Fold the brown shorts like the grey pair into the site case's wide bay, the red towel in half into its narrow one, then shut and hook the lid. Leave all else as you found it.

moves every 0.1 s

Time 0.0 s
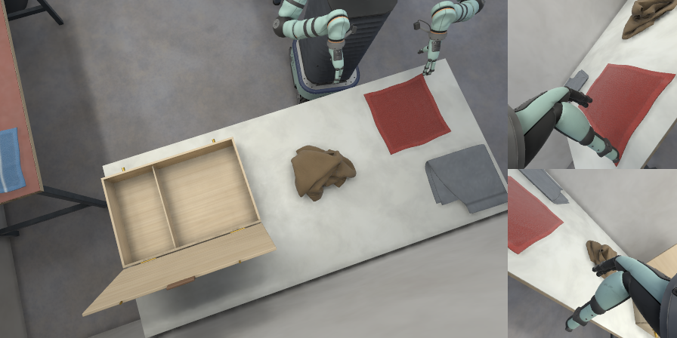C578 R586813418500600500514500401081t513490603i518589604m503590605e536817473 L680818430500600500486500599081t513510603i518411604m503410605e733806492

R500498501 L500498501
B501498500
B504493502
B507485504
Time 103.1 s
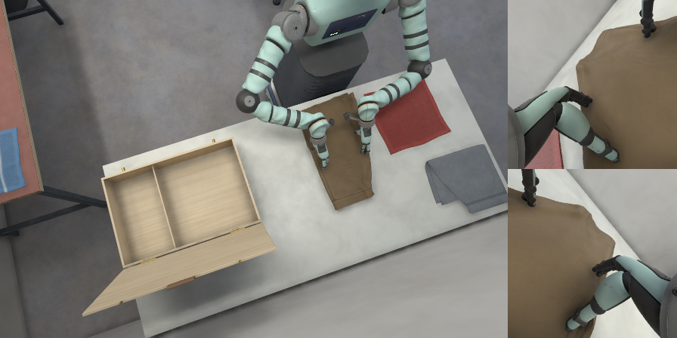C578 R577856339500600500532500405081t512489603i518589604m503589605e498793378 L621856355500600500471500596081t513511603i518411604m503410605e675815422

R502499501 L502498501
Rm501500500
hold
hold
R501500502t501500500 L500501502
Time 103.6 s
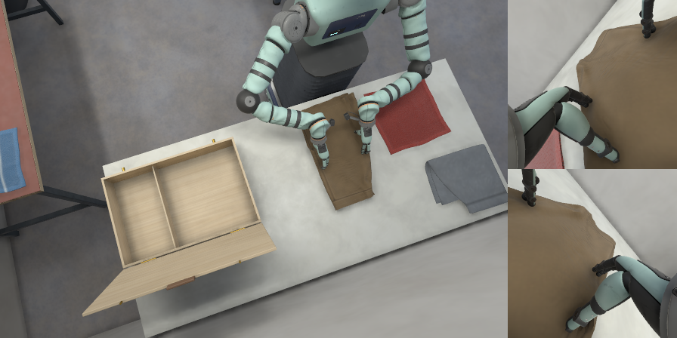C578 R577856339500600500532500405081t512489603i518589604m504589605e498793378 L621856355500600500471500596081t513511603i518411604m503410605e675815422

R501502502 L500503502
L501502501
R500500501
hold
hold
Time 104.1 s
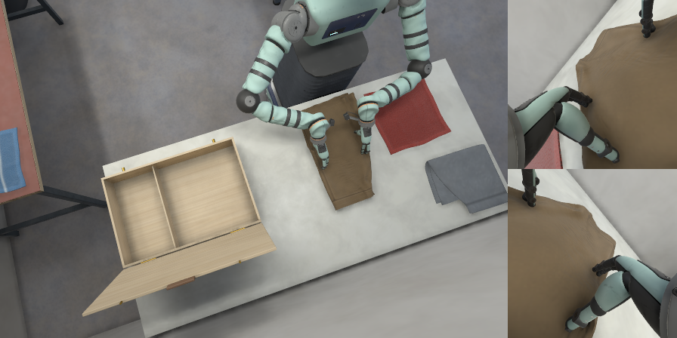C578 R577856339500600499532499405081t513489603i518589604m504590605e498793378 L621856355500600500471500596081t513511603i518411604m504410605e675815423

Lm500501500
Rt501503501i500498501m500497500 Lt500499500i500501500m500502500
Rt501502500i500499500m500499500 Lt500496501i500503501
Rt501502500m500499500 Lt500488503i500509502m500507500
Rt500501501 Lt500487503m500507501
Rm500498501 Lt500492502i500506501
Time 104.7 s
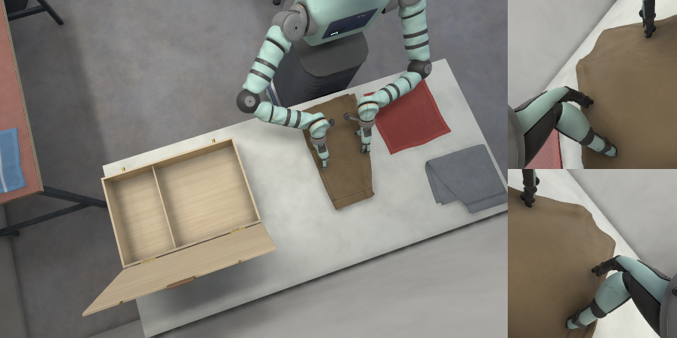C578 R577856339500600499533499405081t513490603i518586605m504589605e498793378 L621856355500600500471500596079t512506605i518415605m504413605e675815423

Lt500497501i500502501
Ri500503499 Lt500499500
Rt500501500 Lt501500500m500501500
Ri500503499 Li500499499
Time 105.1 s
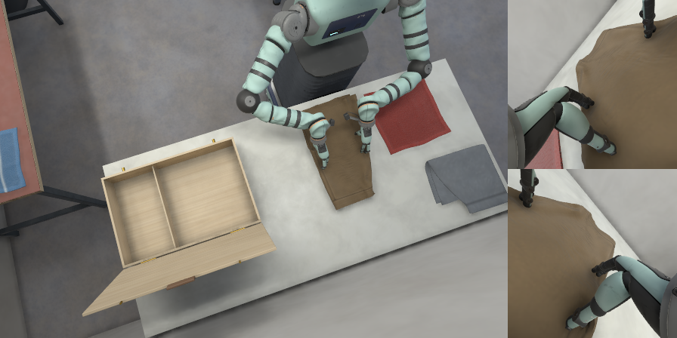C578 R577856339500600499532499405081t513491603i518587605m504589605e498793378 L621856355500600500471500596074t512503605i518418606m504415605e675815423

Lt500501500
Rt500501500i500502499
Rt500502500m499498500
hold
Rt500502500i500503499
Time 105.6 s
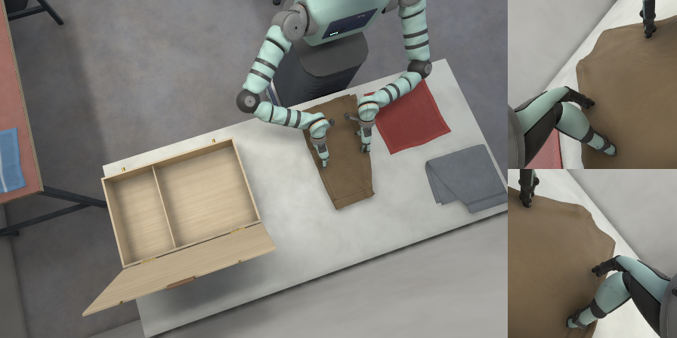C578 R577856339500600499533499405081t513492603i518587605m503589605e498793378 L621856355500600500471500596074t512504605i518419607m504415605e675815423

Rt500502500m500498501 Lt500501500
Rt500502500
Rt500502500 Li500497499
Ri500499500
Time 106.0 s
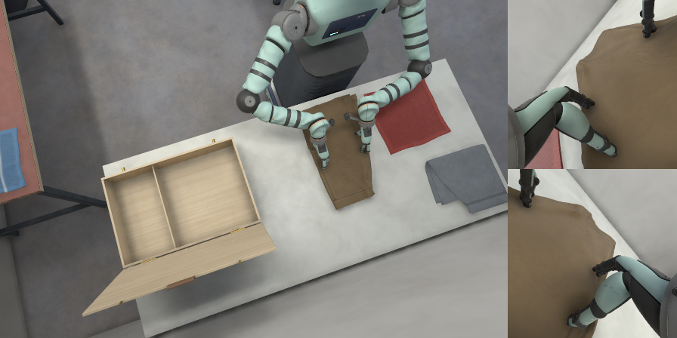C578 R577856339500600499533499405081t513494603i518590604m503589605e498793378 L621856355500600500471500596075t512505605i518419607m504415605e675815423

hold
Rt501502500
Rt501501500m501498500
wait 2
Ri500503499
Ri500504499
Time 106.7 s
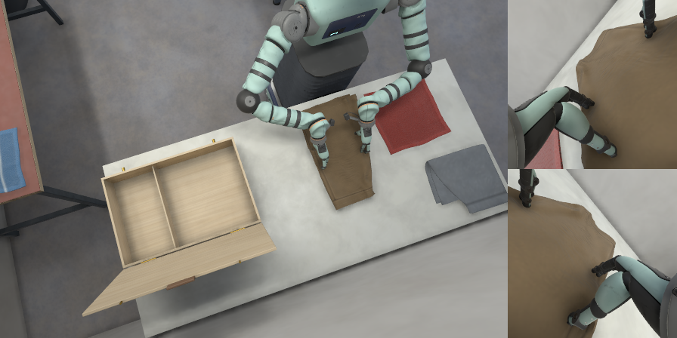C578 R577856339500600499533499405080t513495603i518586605m504588605e498793378 L621856355500600500471500596075t512505605i518419607m504415605e675815423

hold
hold
hold
Ri500499500
hold
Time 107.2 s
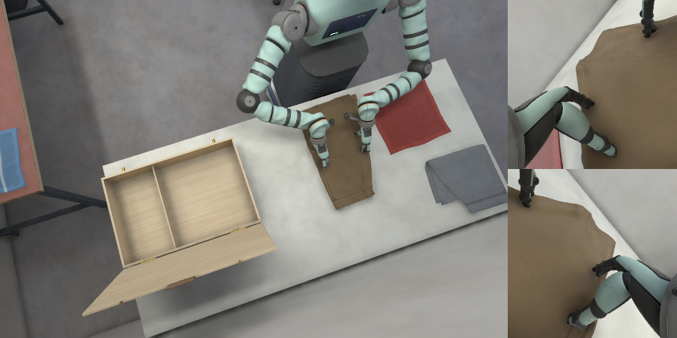C578 R577856339500600499532499405081t514495603i518589604m504589605e498793378 L621856355500600500471500596075t512505605i518419607m504415605e675815423

hold
Rm500498501
hold
hold
Rt500501500
hold
hold
Rm500498500
hold
Rt499500500
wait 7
Rt500501501
hold
Rm500498501
Rt500504502i500497501m500494501
Rt500502500m500495500 Lm499500500
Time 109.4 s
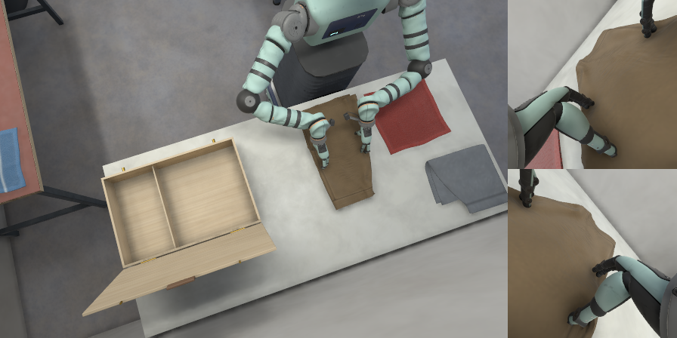C578 R577856339500600499532499405079t513496604i518587604m503587605e498793378 L621856355500600500471500596076t512505605i518419607m504415605e675815423

Ri500498501m500495500 Lt500501500i500496499
Lt500502499m500499500
Li500496498
Lt501502500i500497499
